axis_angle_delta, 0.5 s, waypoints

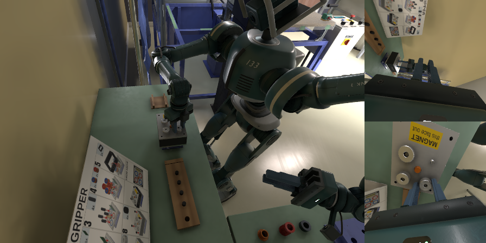R 393 34 127, -1 1 -100, -96 -26 1, 33. L 314 407 301, 74 -67 0, -1 -1 100, 13. Base. Camera 620 505 728, -31 -61 -73, -91 41 4

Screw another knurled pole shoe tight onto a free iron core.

right position: 0.1 -0.1 0.0; rotation: 0.01 0.00 1.00 64.0; gripper: 3.4
left position: 0.0 0.0 0.0
